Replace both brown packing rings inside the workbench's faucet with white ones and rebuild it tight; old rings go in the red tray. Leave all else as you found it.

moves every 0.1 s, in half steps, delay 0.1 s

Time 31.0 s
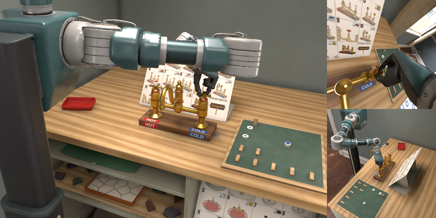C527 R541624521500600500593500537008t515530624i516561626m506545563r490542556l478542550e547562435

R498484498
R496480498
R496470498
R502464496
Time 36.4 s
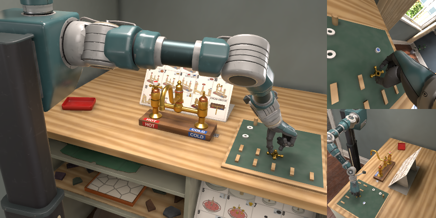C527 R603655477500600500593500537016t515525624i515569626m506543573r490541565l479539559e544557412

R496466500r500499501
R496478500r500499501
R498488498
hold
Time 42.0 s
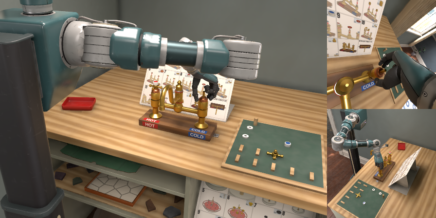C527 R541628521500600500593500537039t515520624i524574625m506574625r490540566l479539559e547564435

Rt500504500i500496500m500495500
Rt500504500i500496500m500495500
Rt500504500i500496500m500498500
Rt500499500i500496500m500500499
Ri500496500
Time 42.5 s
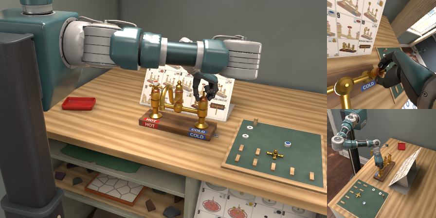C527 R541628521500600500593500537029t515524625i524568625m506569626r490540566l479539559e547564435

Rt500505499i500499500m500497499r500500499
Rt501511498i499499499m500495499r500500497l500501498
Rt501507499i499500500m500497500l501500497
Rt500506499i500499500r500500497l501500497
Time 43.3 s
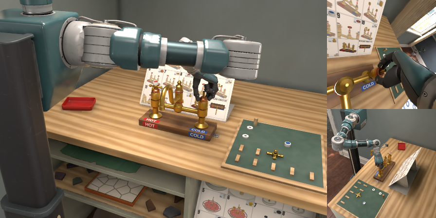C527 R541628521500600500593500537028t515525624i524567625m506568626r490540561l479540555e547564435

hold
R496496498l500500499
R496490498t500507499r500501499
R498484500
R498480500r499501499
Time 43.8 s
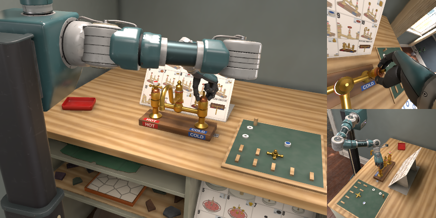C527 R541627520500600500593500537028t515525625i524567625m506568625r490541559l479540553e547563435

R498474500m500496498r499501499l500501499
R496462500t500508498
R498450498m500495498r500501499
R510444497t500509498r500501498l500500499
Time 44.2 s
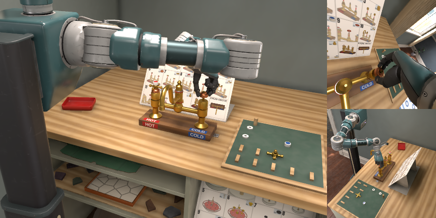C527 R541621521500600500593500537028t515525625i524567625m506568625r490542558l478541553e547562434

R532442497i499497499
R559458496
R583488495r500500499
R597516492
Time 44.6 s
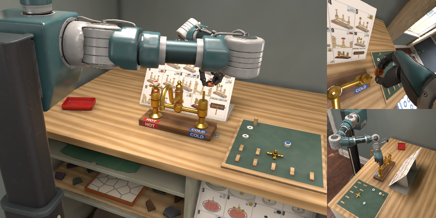C527 R550611520500600500593501537027t515525624i524567625m507568625r490543557l478541552e547560429

R597532492
R593542492
R591548493
R589552493
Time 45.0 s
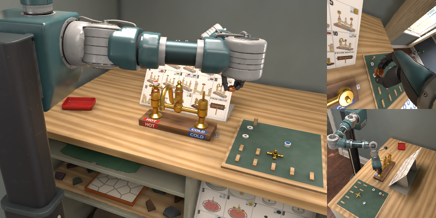C527 R572619519499600499593501537027t515525624i523567625m507568625r490543556l478541551e547560427

R587554493
R585558493
R583560493e503512530
R581564494e502514540
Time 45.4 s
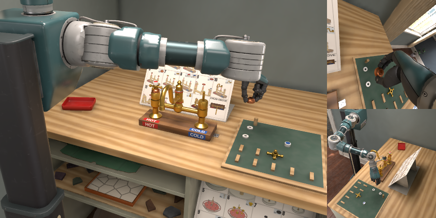C527 R591631518499600499593501537027t515525624i523567625m507568625r490543556l478541551e547563431

R579566496
R569570495
R553570493
R533564495
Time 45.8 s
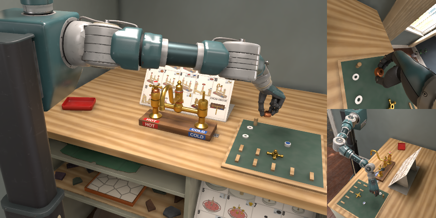C527 R606644517499600500593501537027t515525624i523567625m507568625r490543556l478541551e547566438

R512554497
R498544500
R494538499
R494532497
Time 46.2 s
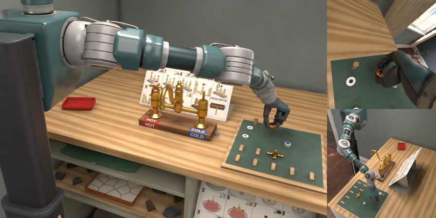C527 R611657517500600500593501537027t515525624i523567625m507568625r490543556l478541551e545573445

R496520498
R496510498
hold
hold
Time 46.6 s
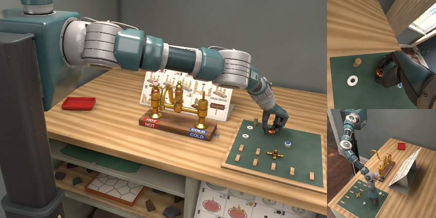C527 R611661517500600500593500537027t515525624i523567625m507568625r490543556l478541551e545575446

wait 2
Rt500506499i500498500m500496499
Rt500502500i500499500m500498500
Rt500499500i500501500m500501500
Rt500499500m500501500
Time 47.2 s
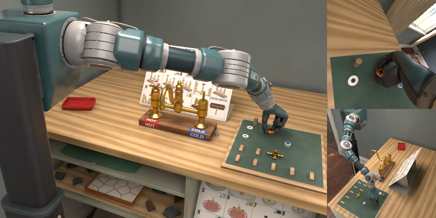C527 R611661517500600500593500537029t515524625i524568625m507569625r490543556l478541551e545575447

R496498498t500498500i500502500m500502500
Rt500498500i500503500m500503500
Rt500494500i500506500m500506500r500499501l500499501
Rt500492500i500508500m500507500r500498504l501499504
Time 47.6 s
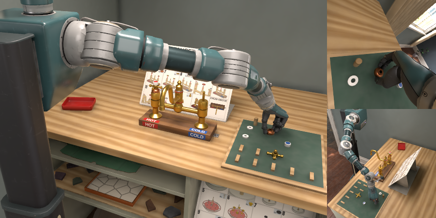C527 R611661517500600500593500537034t515522625i524571625m507571625r490543556l478541551e545575447

Rr500499503l501499503
Rt500497500m500503500r500499506l501498504
Rl501498503
Rr500499505
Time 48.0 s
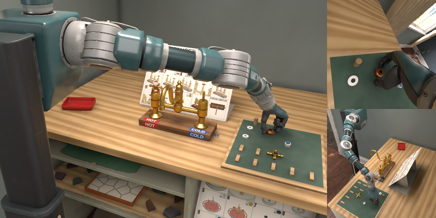C527 R611661517500600500593500537048t515515625i524578625m507578625r490541562l479539556e545575447

R496494498r500500502l500500502
R496484498r500500502
R496468500
R496450500l500501501
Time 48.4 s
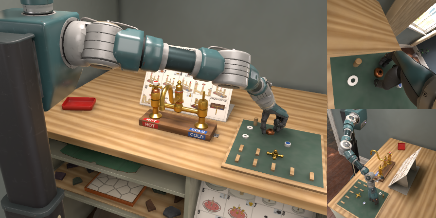C527 R611660517500600500593500537048t515515625i524578625m507578625r490540565l479538558e545574446

R492438497
R476432499
R456432499
R436432501
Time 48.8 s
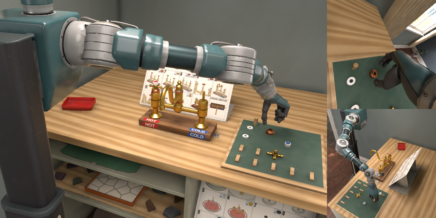C527 R609649517500600500593500537048t515515625i524578625m507578625r490540566l478539559e546569440

R421436502
R415442505
R411446505
R409450505
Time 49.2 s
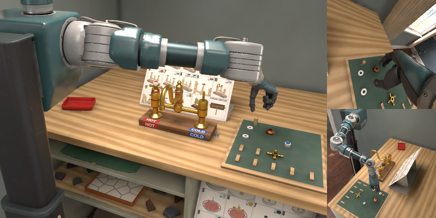C527 R592634518500600500593499537048t515515625i524578625m507578625r490540566l478539559e547563430

R409450503
R407454504
R407454504
R405458504
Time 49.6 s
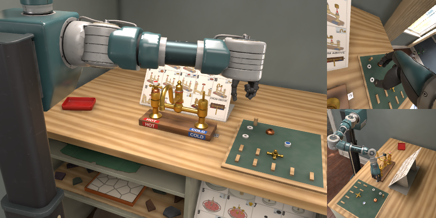C527 R573623519501600500593499537048t515515625i524578625m507578625r490540566l478539559e547561427

R405462504
R401466506
R401472506e503498524
R411490505e503498528
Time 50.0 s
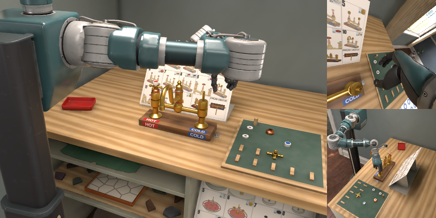C527 R556616520500600500593499537048t515515625i524578625m507578625r490540566l478539559e547561428

R427510504
R456530501
R482544498
R496548498
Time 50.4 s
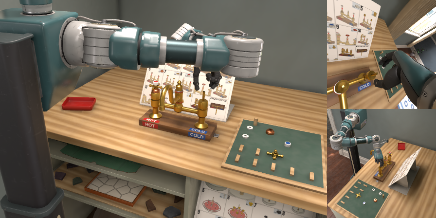C527 R541619521500600500593500537048t515515625i524578625m507578625r490540566l478539559e547562434

R498548498
R496544500
R496538500
R496526498
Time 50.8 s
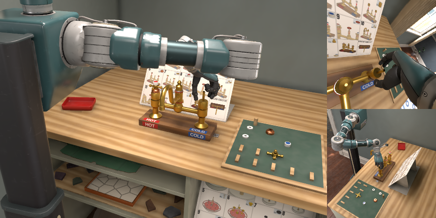C527 R541629521500600500593500537048t515515625i524578625m507578625r490540566l478539559e547564435

R498516498500506498500
R498506498500544498500
R498500500500584500500e494520576
R496498502500602500500
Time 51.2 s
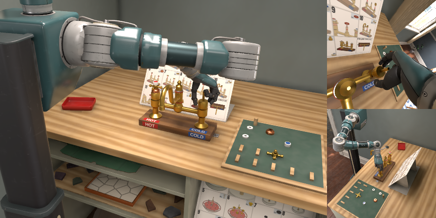C527 R541632520500600500599500517048t515515625i524578625m507578625r490540566l478539559e546567443

R498498502498606498500
R498498498498608498500e482522577
R496496498498600498500e483510563
R496494498500564498500
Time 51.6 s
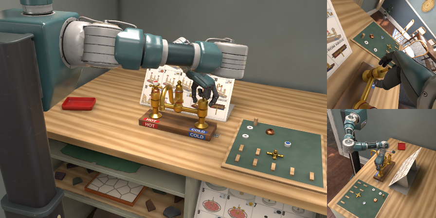C527 R541633521500600500587500451048t515515625i524578625m507578625r490540566l478539559e544571456

R498496498500524500500
hold
hold
Rt500504500i500498500m500497500
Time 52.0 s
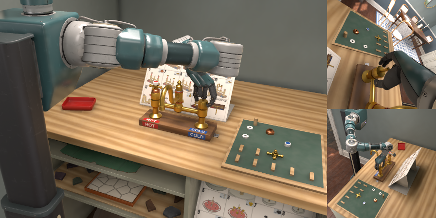C527 R541632520500600500570500428048t515515625i524578625m507578625r490540566l478539559e542571461

Rt500506500i500495500m500495500
R496498500m500495500
Rt500505500i500496500m500495500
Rt500505500i500496500m500495500
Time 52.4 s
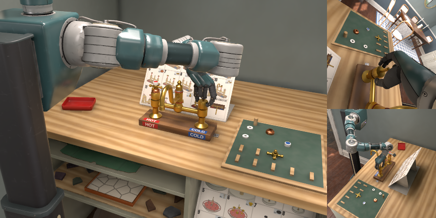C527 R541632521500600500570500428038t515521625i524573625m507573625r490540566l478539559e542571461

Rt500505500i500496500m500495500
Rt500501499i500496500m500500499
Rt501513497i499495499m499494498r500500499
Rt502525492i499490497m499488495r500500497l501500497
Rt503530490i498487496m499486495
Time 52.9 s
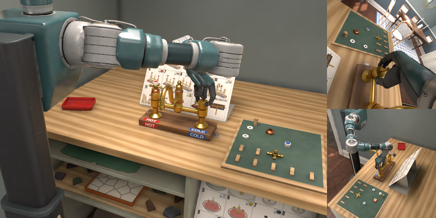C527 R541632521500600500570500429031t515524624i524570625m506570625r490540565l479539559e542571461

R498498498500494500500t503524493i499489497m500489496r500500497
R498498498500456500500m500488496r500500497l501501498
R498498498500414500500t503525492i498488497l501501498e515478453
R498498498500394500500t502527491i498488497m500487496r500500497l500500498
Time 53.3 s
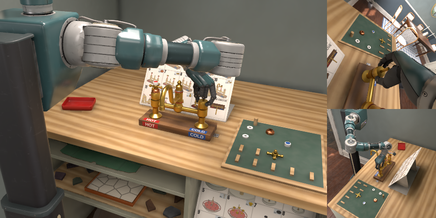C527 R541632521500600500589500454030t516525624i524570625m506569625r490540561l479540555e544569456

R498500498502390500500t502528491i498487497m500486496l500500498
R498500498502390500500t502531489i498485496m500485495r500501497l500500498
R498500500500390502500t502533487i498485496m500485494l500501498
R498500500500390502500r500501498l500501498
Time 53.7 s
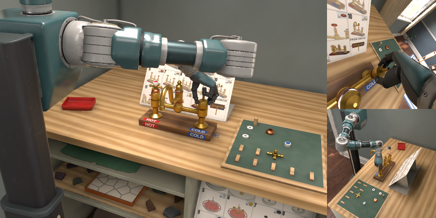C527 R541632520500600499595500533029t516525624i524569625m505569625r490541558l479540553e547564437

R496500500502392502500r500501498
R496500500502400500500
R496500500502410502500
R496500500502418502500t501532488r499501499l500501500
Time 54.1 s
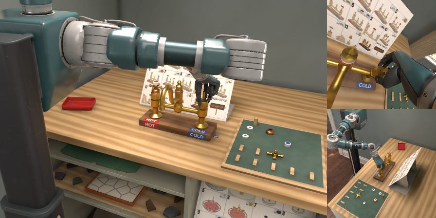C527 R541632520500600499548501588029t516526624i524570625m505569625r490542556l478541551e546560421

R496500500502428502500
R496500500502434502500
R496500500500436500500
R496500500500436500500
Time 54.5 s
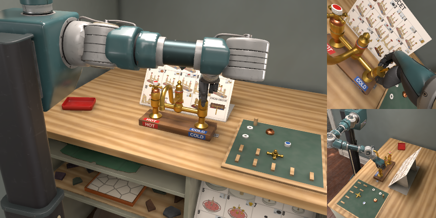C527 R541632520500600500505500600029t515525624i524569625m505569625r490543556l478542551e545559418

R496500500500436500500
R496500502500436500500
R496500502500428502500
R496500502500414502500
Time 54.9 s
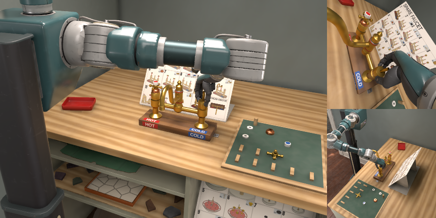C527 R541632520500600500453500588029t515525624i524569625m505569625r490543556l478542551e546560423

R496500502500404502500e509514571
R496500502500396500500t500533488
R496498502500390500500
R494498499500388500500
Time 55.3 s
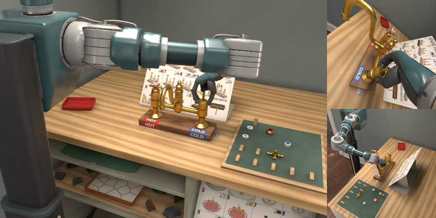C527 R542632520500600501410500543029t516525624i524569625m505569625r490543556l478542551e547563435

R494498499498388500500
R494498499498388500500e482510599
R496498500498388500500
R496498500498388500500
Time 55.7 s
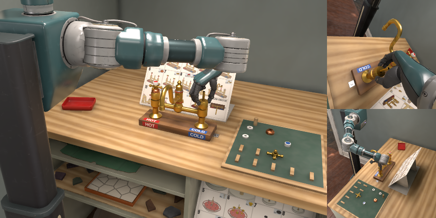C527 R541632521500600501407500464029t516525624i524570625m505569625r490543556l478542551e545566455

R494498499498388500500e479498562
R496498500498388498500
R496498498498402498500
R496498498498442498500
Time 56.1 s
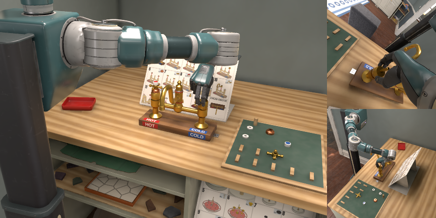C527 R541632521499600501469501405029t516525624i524570625m505569625r490543556l478542551e541566468

hold
Rt499532488i498484495m501485495
hold
R496498498498500498500t499522494i498489498m500490497
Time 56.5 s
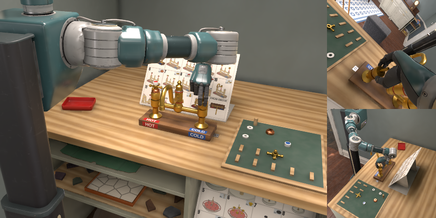C527 R541632521499600501477501403029t515525624i524569625m507569625r490543556l478542551e541565468

Rt500505499i499498500m499497499
Rt501499500i499501500m499500500
Rt501499500i500502500m499501500
Rt501499500i500502500m500502500
Rt500499500i500502500m500502500
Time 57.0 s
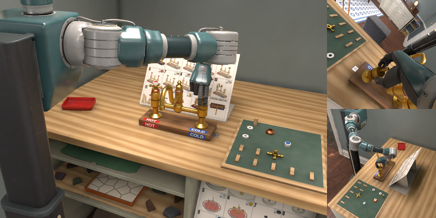C527 R541632521499600500477500403034t516523625i524572625m505571625r490543556l478542551e540565469

R498498498t500493500i500506500m500505500r500499502l500499501
Rt500494500m501504500r501497503l501498505
Rt500497500i500502500m501502500r500498506l500499503
Ri500498500r500499504l501499505
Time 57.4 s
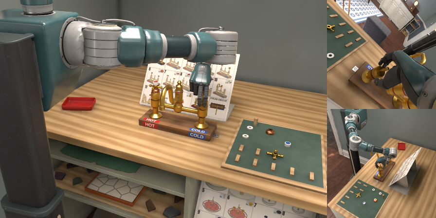C527 R541632521500600500477500403044t515517625i524577625m506575625r490540558l478540554e540566469

R498498498500514500500l501499504
R498498498500554500500r500500502e502502498
R498500498500590498500r500500502l500500502
R498498498500606498500r500500502l500500502
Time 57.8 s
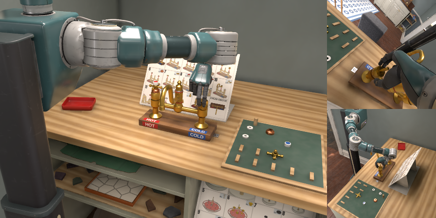C527 R541632521500600500453500412043t516518625i524575625m506575625r490540563l479539558e541566467

R496498496500610500500r500500502
R496498498502612500500r500500502e519498434
R496498498502610500500
R496498498500610500500
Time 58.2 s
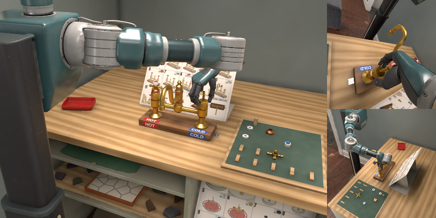C527 R541632521500600500407500463042t516518625i524575625m506575625r490540565l478539560e544567457

R496500498500610500500
R496498498502612498500
R496498498502610498500
R496498498502602498500
